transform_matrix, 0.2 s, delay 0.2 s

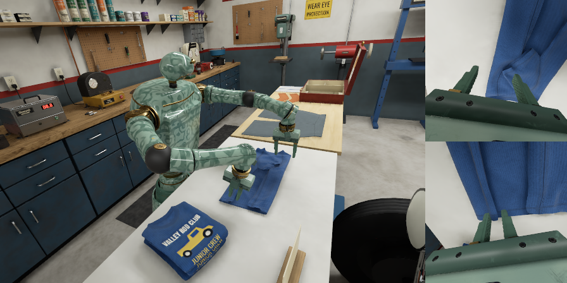R 529 -210 39, -23 0 -97, 97 1 -23, 22. L 658 93 95, 1 -1 -100, -100 -1 -1, 70. Base. Camera 822 -821 631, -46 76 -45, 87 48 -8
right matrix: -0.008 0.973 -0.232 0.529 1.000 0.008 0.002 -0.210 0.003 -0.232 -0.973 0.039; gripper: 0.022
left matrix: 0.009 -1.000 0.008 0.658 -1.000 -0.009 -0.010 0.093 0.011 -0.008 -1.000 0.095; gripper: 0.070
base: 0.000 0.000 0.000

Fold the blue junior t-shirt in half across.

right matrix: -0.008 0.966 -0.259 0.531 1.000 0.008 0.002 -0.210 0.004 -0.259 -0.966 0.041; gripper: 0.014
left matrix: 0.009 -1.000 0.006 0.657 -1.000 -0.009 -0.011 0.092 0.011 -0.006 -1.000 0.099
